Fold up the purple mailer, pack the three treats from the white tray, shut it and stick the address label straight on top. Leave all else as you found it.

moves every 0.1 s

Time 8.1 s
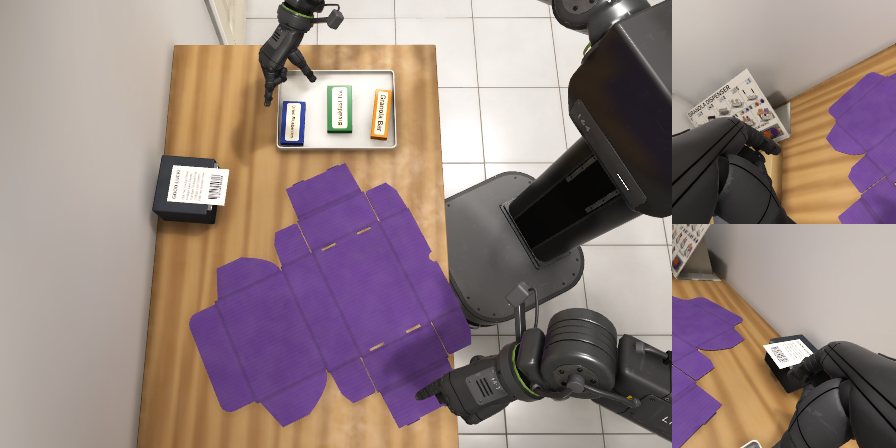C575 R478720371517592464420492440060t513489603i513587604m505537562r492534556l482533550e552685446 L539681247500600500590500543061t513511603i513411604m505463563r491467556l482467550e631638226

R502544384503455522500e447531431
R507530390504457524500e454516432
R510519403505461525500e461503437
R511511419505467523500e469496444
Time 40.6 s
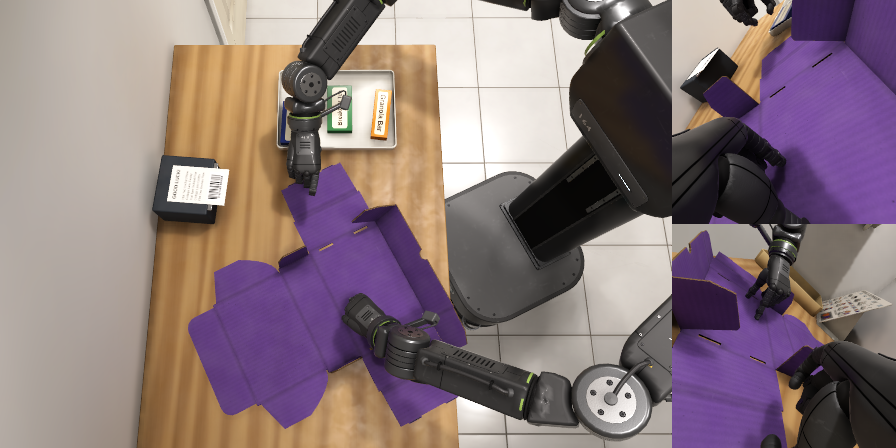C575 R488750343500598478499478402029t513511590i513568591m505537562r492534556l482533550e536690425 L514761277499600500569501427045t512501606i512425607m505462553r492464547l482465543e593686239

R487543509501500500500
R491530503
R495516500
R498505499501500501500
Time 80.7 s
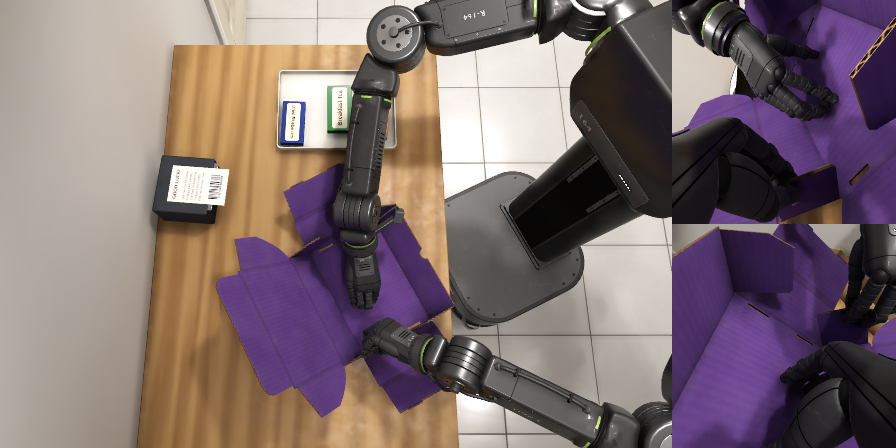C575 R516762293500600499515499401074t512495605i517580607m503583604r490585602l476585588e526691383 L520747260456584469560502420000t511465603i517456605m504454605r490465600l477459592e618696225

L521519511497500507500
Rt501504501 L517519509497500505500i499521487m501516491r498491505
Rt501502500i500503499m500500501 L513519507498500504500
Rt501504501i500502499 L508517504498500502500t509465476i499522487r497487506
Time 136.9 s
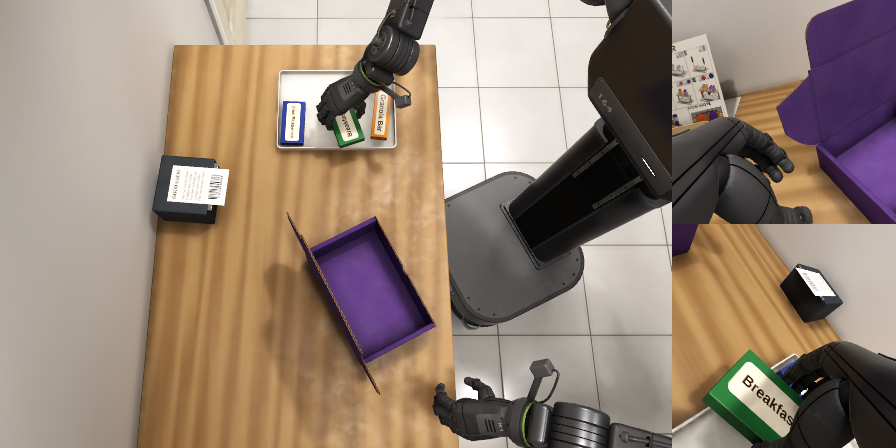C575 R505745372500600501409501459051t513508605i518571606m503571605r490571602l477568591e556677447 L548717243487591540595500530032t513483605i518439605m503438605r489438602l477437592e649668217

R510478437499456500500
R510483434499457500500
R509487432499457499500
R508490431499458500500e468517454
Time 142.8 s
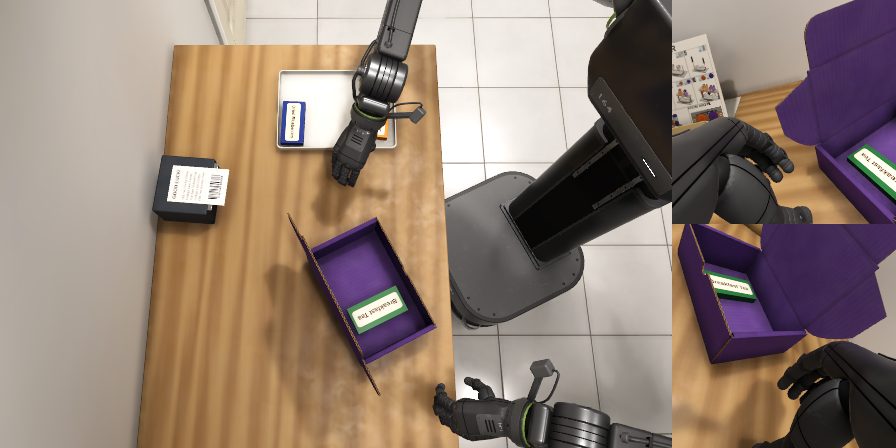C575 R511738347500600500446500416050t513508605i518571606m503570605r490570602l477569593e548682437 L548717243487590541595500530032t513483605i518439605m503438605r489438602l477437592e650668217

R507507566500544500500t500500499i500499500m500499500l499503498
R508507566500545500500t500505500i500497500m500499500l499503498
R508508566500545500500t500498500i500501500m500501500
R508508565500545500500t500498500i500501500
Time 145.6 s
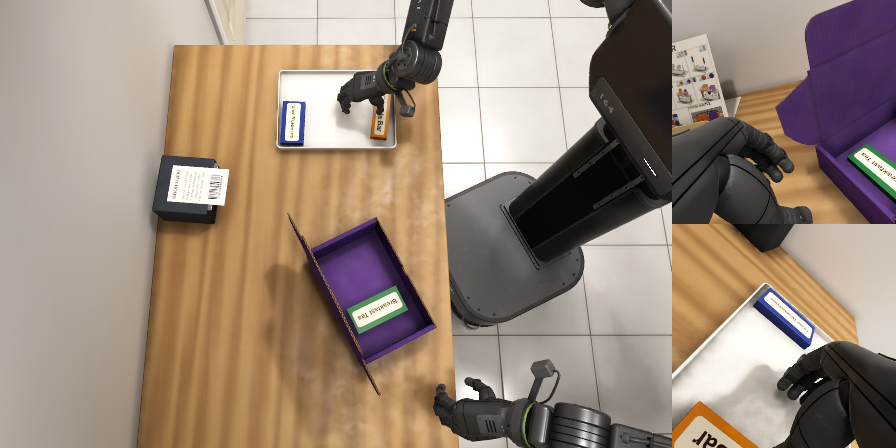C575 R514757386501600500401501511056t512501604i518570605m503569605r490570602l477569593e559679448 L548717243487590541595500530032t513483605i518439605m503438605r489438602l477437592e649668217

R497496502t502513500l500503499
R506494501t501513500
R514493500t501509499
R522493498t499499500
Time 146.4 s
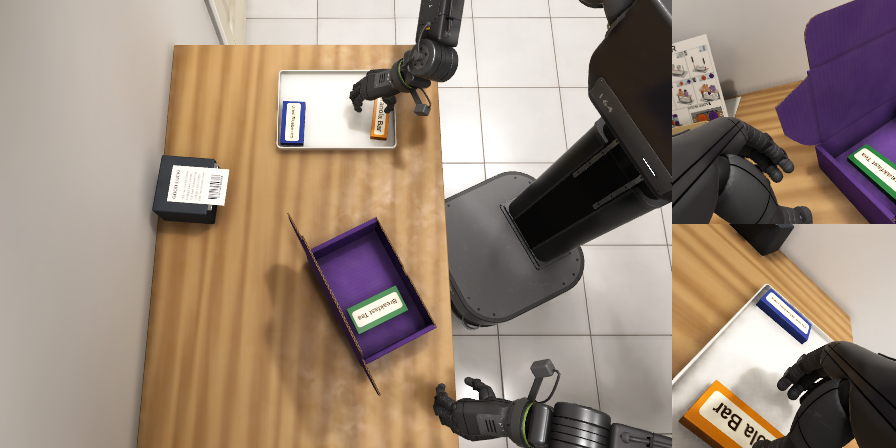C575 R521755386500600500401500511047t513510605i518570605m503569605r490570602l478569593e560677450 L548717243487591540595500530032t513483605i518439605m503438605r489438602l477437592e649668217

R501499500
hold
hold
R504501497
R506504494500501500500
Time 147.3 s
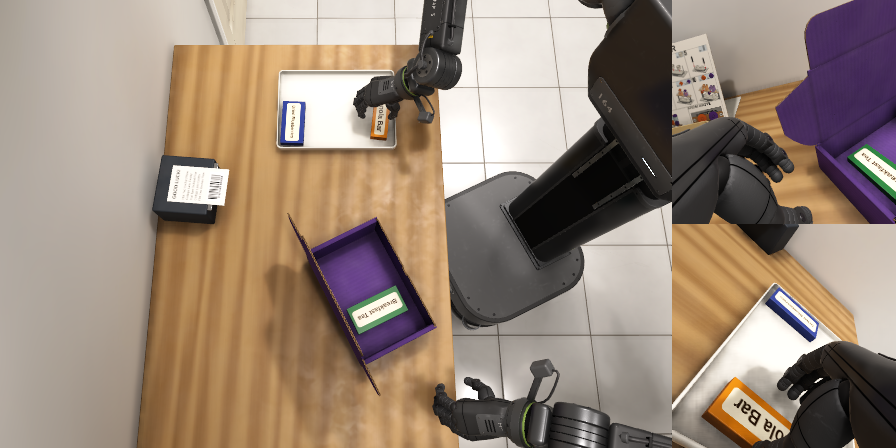C575 R523756383500600500401500512048t513510605i518570605m503569605r490570602l478569593e560681448 L548717243487591540595500530032t513483605i518439605m503438605r489438602l477437592e649668217

R501505500
R498504501
R496504501
R496504501
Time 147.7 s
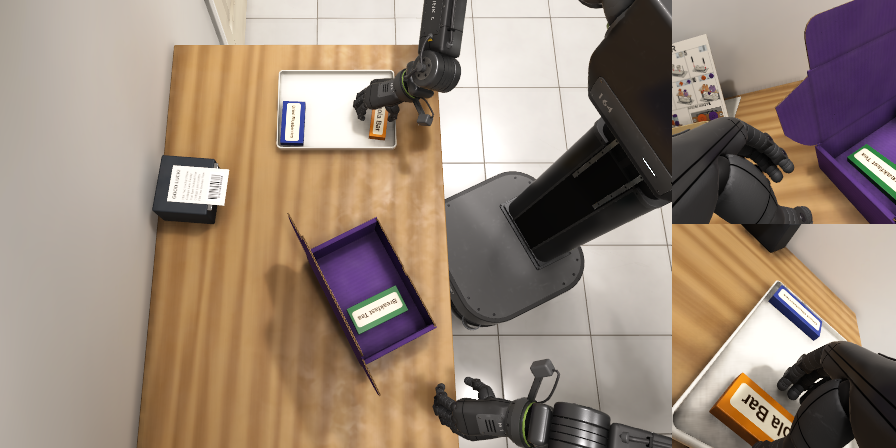C575 R522758382500600500401500512048t513509605i518570605m503569605r490570602l478569593e560683447 L548717243487591540595500530032t513483605i518439605m503438605r489438602l477437592e649668217

R497505501
R498505501
R499504501
hold
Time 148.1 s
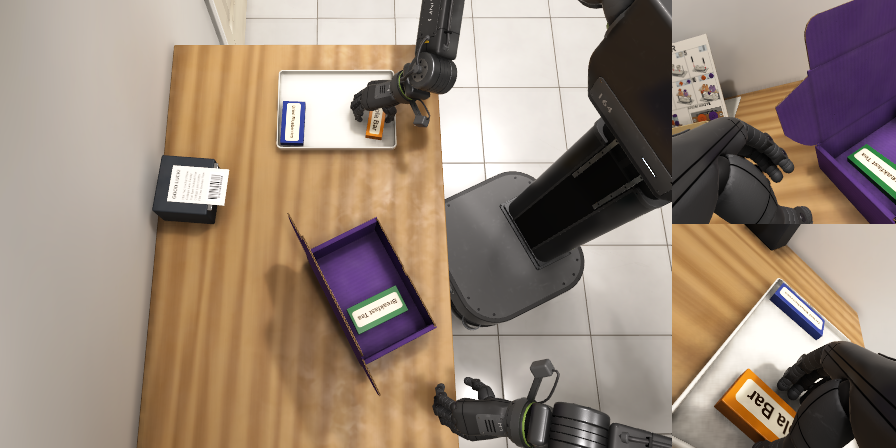C575 R521760383500600500401500512048t513509605i518570605m503569605r490570602l478569593e560684447 L548717243487591540595500530032t513483605i518439605m503438605r489438602l477437592e649668217

hold
R501500500
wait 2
Rt500506500i500495500m500494500r500495500l499501499
Rt500511500i500489500m500489500r500489500l499495499
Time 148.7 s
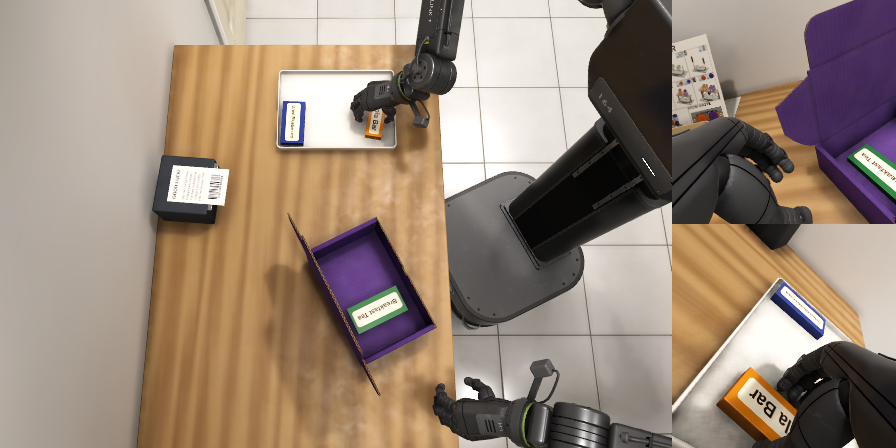C575 R521761382500600500401500512043t513511605i517567606m503567605r490568602l478568593e560684447 L548717243487591540595500530032t513483605i518439605m503438605r489438602l477437592e649668217

Rt500504500i500498500m500499500r500494500l499496498
Rt500509499i500496500m500499500r500495500l499494498
Rt501513498i500495499m500498499r500497500l499496499
Ri500493499r500496500
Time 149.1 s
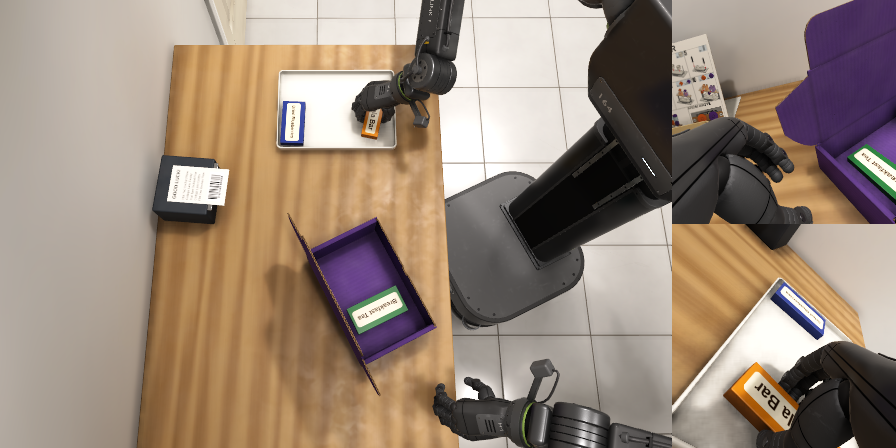C575 R521761382500600500401500512033t513519604i518564606m503563605r490561602l477562592e560684447 L548717243487591540595500530032t513483605i518439605m503438605r489438602l477437592e649668217

Ri500492499m500495500r500498500l500497500
Rt500511497m500496499r500498499l500497500
hold
Rm500497499
R501497501
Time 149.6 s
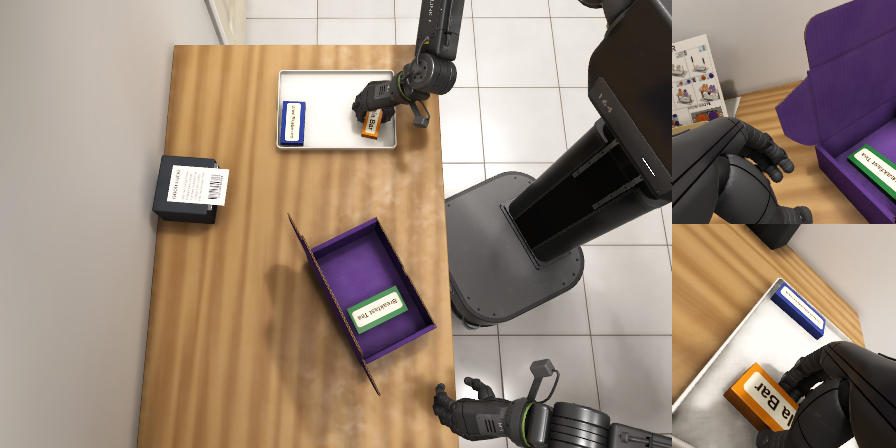C575 R521761382500600500401500512031t513518604i518563606m503562605r490560602l477558592e560684447 L548717243487591540595500530032t513483605i518439605m503438605r489438602l477437592e649668217

R501492501
R498484501
R494475501
R492474501
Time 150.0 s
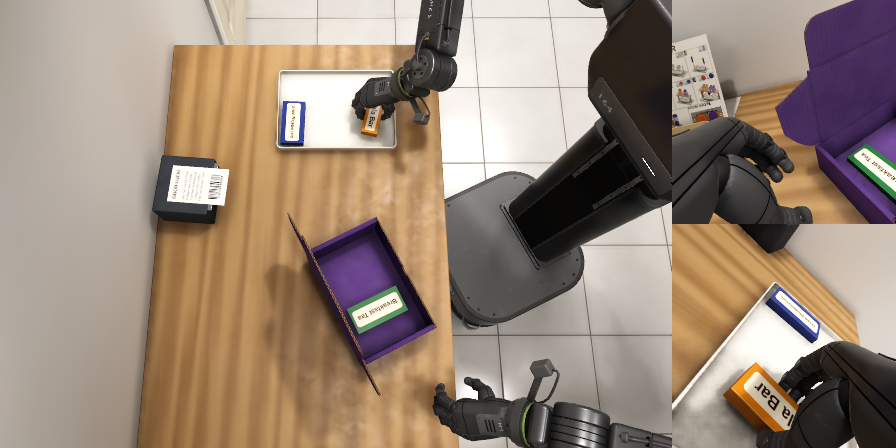C575 R521758383500600500401500512031t513519604i518563606m503562605r490561602l477558592e560681448 L548717243487591540595500530032t513483605i518439605m503438605r489438602l477437592e649668217

R494481501
hold
hold
hold
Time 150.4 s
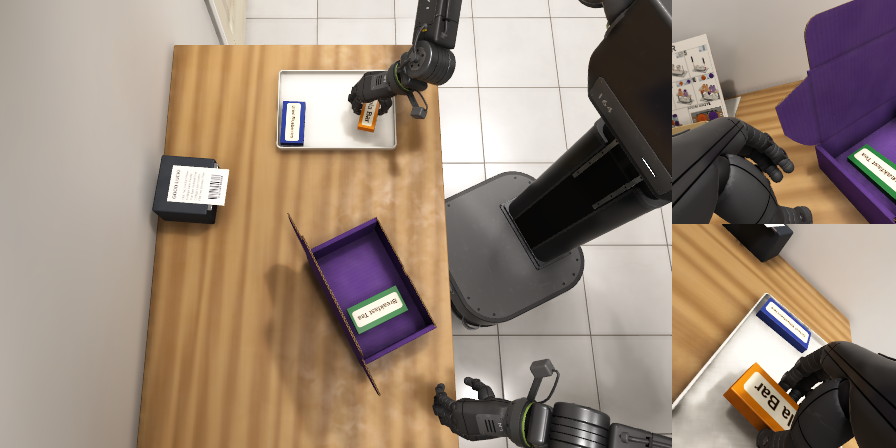C575 R519752383500600500401500512031t513519604i518563606m503562605r490561602l477558592e559679448 L548717243487591540595500530032t513483605i518439605m503438605r489438602l477437592e649668217

hold
R499491485500486500500
R496483469500473500500
R495476455500462500500
R494475451499458500500
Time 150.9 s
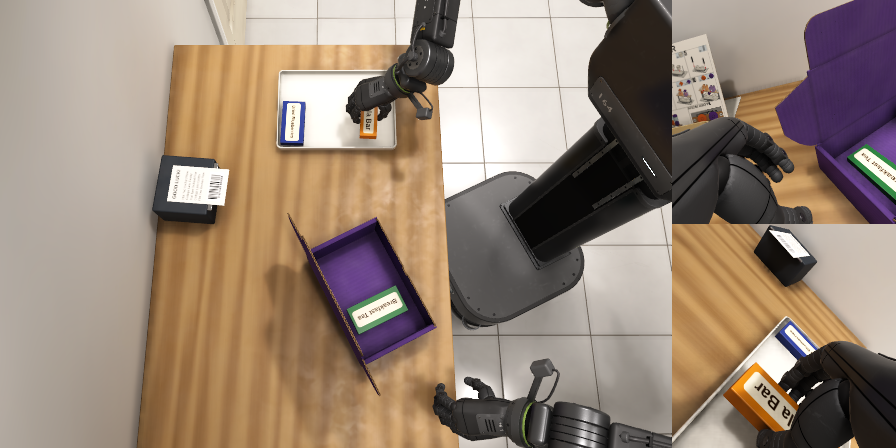C575 R518748375501600500401501490031t513519604i518563606m503562605r490561602l477558592e558679448 L548717243487591540595500530032t513483605i518439605m503438605r489438602l477437592e649668217

R494475449499456500500e485499489
R494477449499456500500
R493480446499456501500
R492484443499456501500
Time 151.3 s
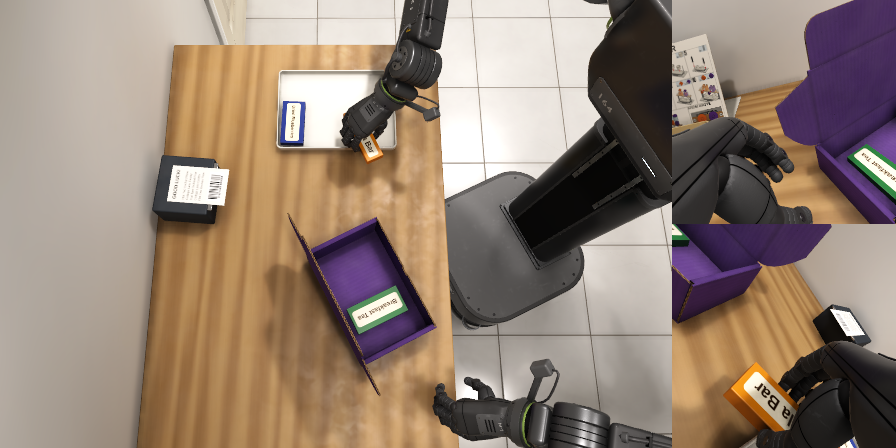C575 R515741359501600501417501444031t513519604i518563606m503562605r490561602l477558592e553679443 L548717243487591540595500530032t513483605i518439605m503438605r489438602l477437592e649668217

R491487439499456501500
R490490437499456500500
R491491436499457500500
R493493436499457500500
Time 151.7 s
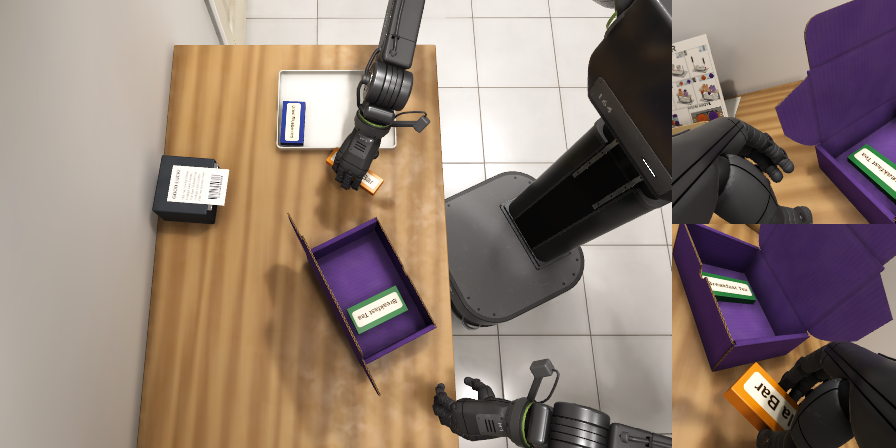C575 R512738339500600501454501411031t513519604i518563606m503562605r490561602l477558592e543684430 L548717243487591540595500530032t513483605i518439605m503438605r489438602l477437592e649668217

R499494435499457500500
R505496434499457500500t499511498r500499500
R511498433499458500500
R515500434499459501500
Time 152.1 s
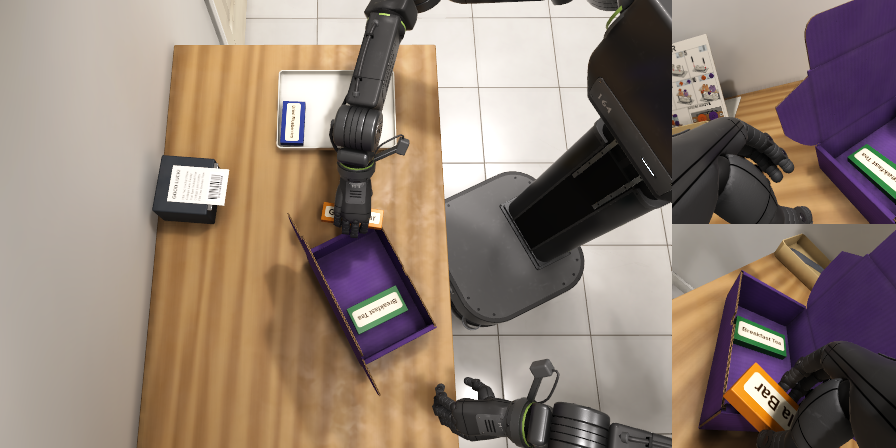C575 R512737317501600501500501400032t512518604i518563606m503562605r490561602l477558592e534687410 L548717243487591540595500530032t513483605i518439605m503438605r489438602l477437592e650668217

R516505437499460501500
R515512444499463501500
R510524459499474501500
R504536475499486500500e507511458
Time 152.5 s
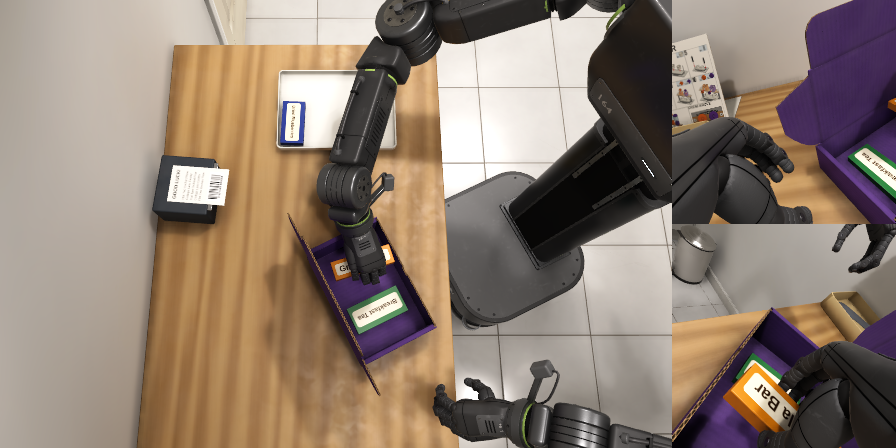C575 R516740298501600501541500409032t512518604i518562606m503562605r490561602l477558592e532690386 L548717243487591540595500530032t513483605i518439605m503438605r489438602l477437592e650668217

R500543488
R497544496
R498536500
R499526501
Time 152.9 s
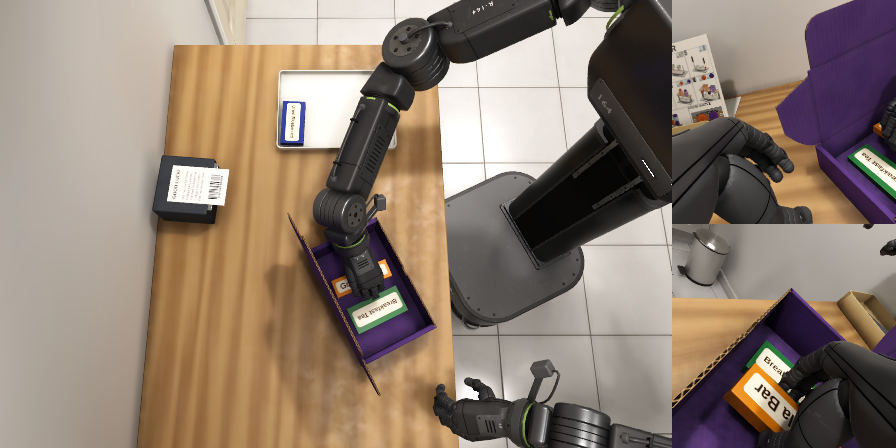C575 R516754294501600500545500411032t512518604i518562606m503562605r490561602l477558592e535695378 L548717243487591540595500530032t513483605i518439605m503438605r489438602l477437592e650668217

R501519501
R501515501
R500510501
hold
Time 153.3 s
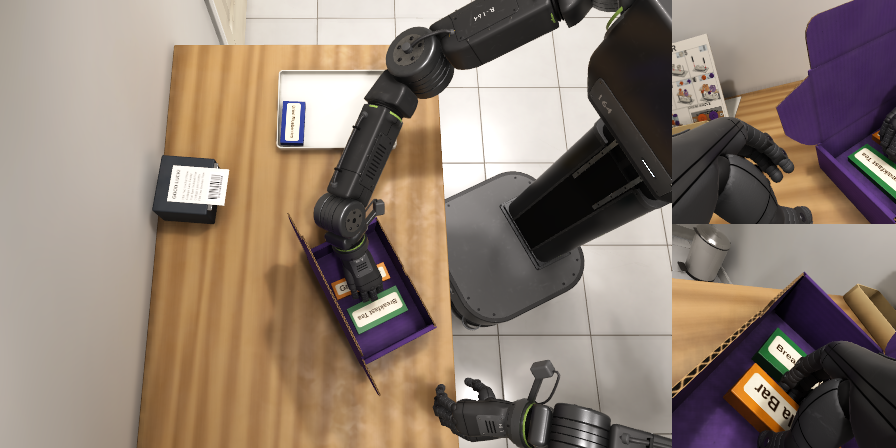C575 R516760294501600500545500411032t512518604i518562606m503562605r490561602l477558592e537697376 L548717243487590541595500530032t513483605i518439605m503438605r489438602l477437592e650668217

Rt501512498
hold
hold
hold
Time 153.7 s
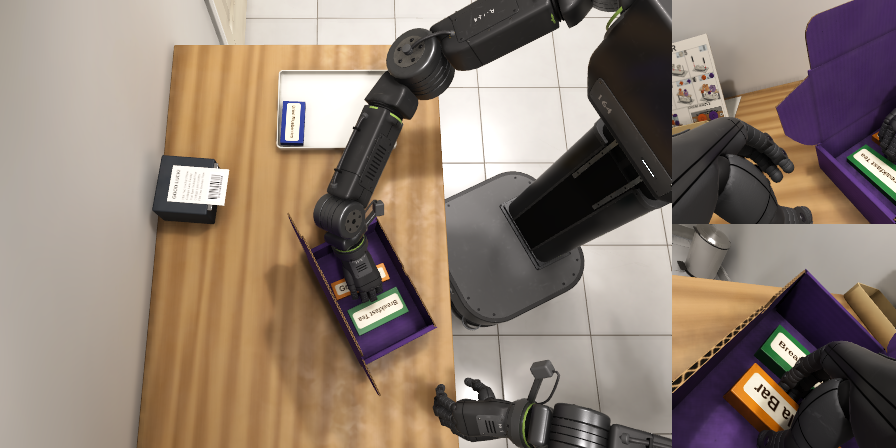C575 R516761294501600500545500410032t512518604i518562606m503562605r490561602l477558592e537697376 L548717243487590541595500530032t513483605i518439605m503438605r489438602l477437592e650668217

R501499502
Rt501506499i500496499m500498500r500499500
Rt500499500i500499500m500499500r500499500
Ri500501500m500501500r500501500l500501500
Rt500499500i500502500m500502500r500502500l500502500
Rt500499500i500503500m500503500r500503500l500503500
Rt500498500i500503500m500503500r500504500l500504500
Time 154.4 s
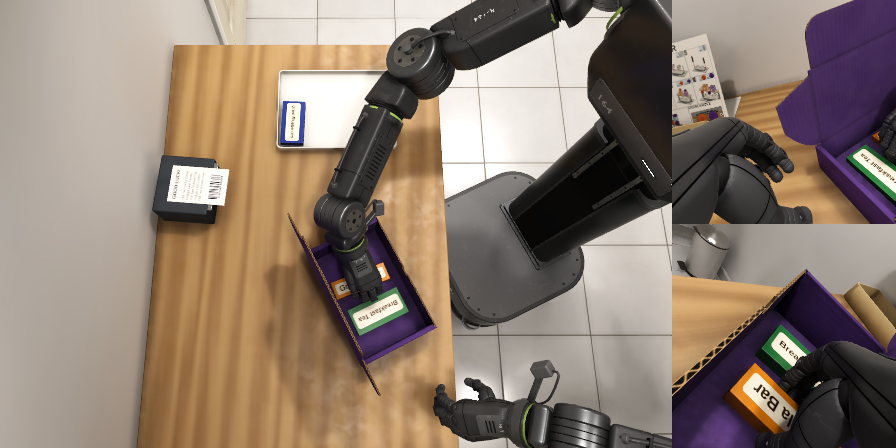C575 R516761294501600500545500410036t512516605i518565606m503564605r490563602l477560592e537697376 L548717243487590541595500530032t513483605i518439605m503438605r489438602l477437592e650668217

Rt500495500i500504500m500505500r500505500l500509500
Ri500502500
Rl500506500
hold
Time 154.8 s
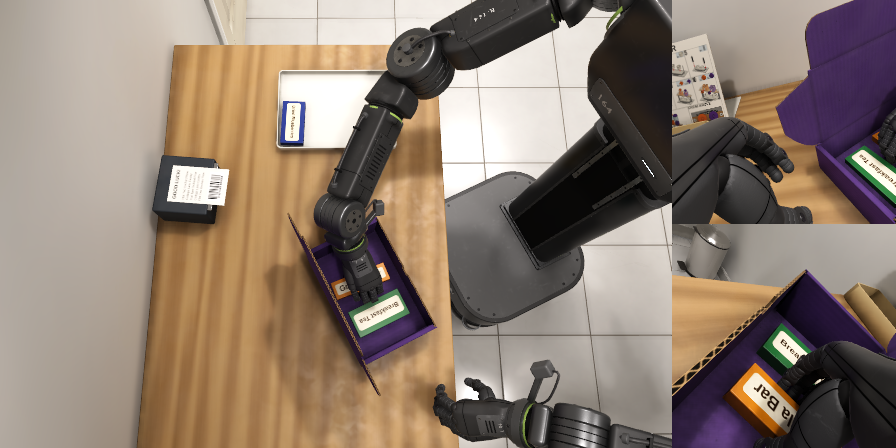C575 R516761294501600500545500410044t512512605i518568606m503568605r490567602l477568592e537697376 L548717243487590541595500530032t513483605i518439605m503438605r489438602l477437592e650668217

hold
Ri500499500m500499500
R501494501
R501485501
R500469501
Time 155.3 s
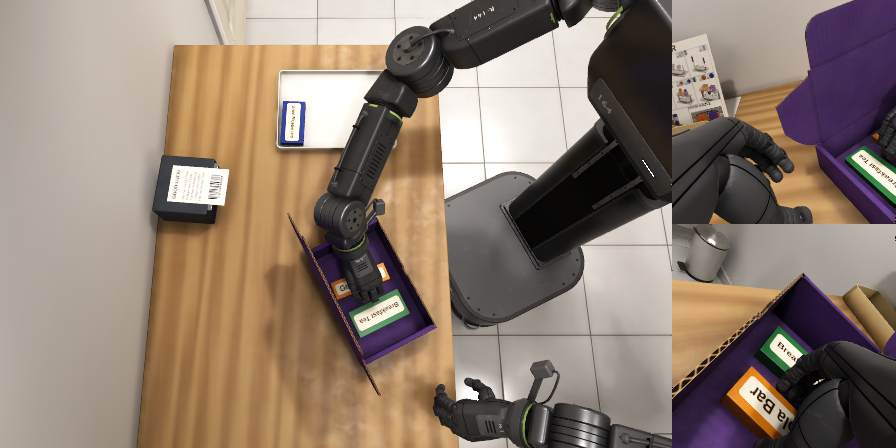C575 R516759294500600500545500411044t512511605i518567606m503568605r490567602l477569592e537697377 L548717243487590541595500530032t513483605i518439605m503438605r489438602l477437592e650668217

R498451501
R494442508500504500500e485476520
R491445522500512500500e485476535
R488458540500522500500
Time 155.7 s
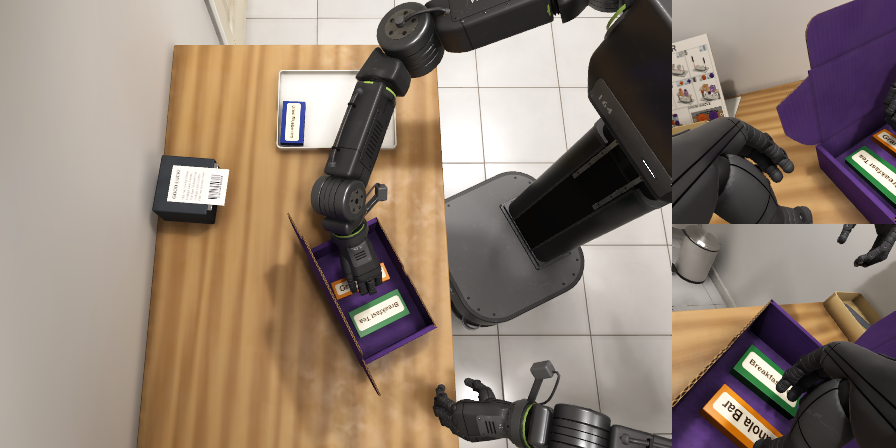C575 R514741297500600500538500408044t512511605i518567606m503568605r490568602l477569592e533690383 L548717243487590541595500530032t513483605i518439605m503438605r489438602l477437592e650668217

R487474556500530500500
R486486566500536500500
R485493570500538499500
R484496571499540499500t500495500i500506500m500505500r500506500l500505500
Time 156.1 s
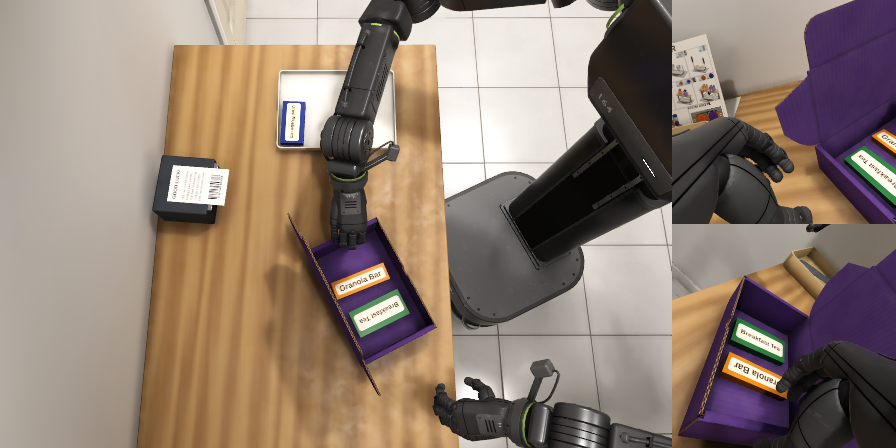C575 R509736318500600500499500400044t512511605i518567606m503568605r490568602l477570592e533686407 L548717243487590541595500530032t513483605i518439605m503438605r489438602l477437592e650667217

R482498570499541499500t500491500i500510500m500509500r500510500l500509499
R480501570500542500500
R478505570500544500500
R476507569500545500500
